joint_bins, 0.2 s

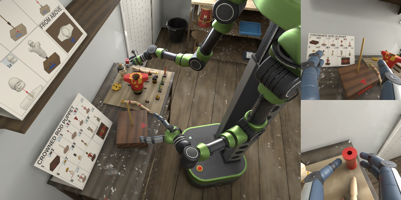R joints 43 8 75 62 -50 37, 581 -575 808, 64 -53 -56, -64 -77 0, 43, tips 0 -31 145, 12 29 147, -12 30 146. L joints 18 -11 113 87 -93 15, 518 129 1019, 82 -57 -9, -57 -82 0, 126, tips 0 75 145, 12 -74 147, -12 -74 147. Torso joints 636. Base. Camera 560 616 1877, -7 -60 -80, -99 15 -4

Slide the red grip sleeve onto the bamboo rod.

128 130 124 129 129 126 87 128 128 128 128 128 128 128 128 128 128 128 128 128 128 128 255 128 128 128 128 128 128 128 128 128 128 128 128 128
